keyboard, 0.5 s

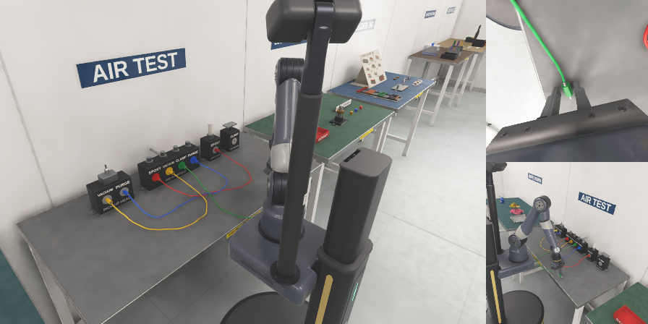R 195 785 1193, 13 95 27, -90 0 44, 28. Base. Camera 800, 1 50 86, 100 -3 0

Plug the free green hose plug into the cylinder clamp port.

> r1 x28
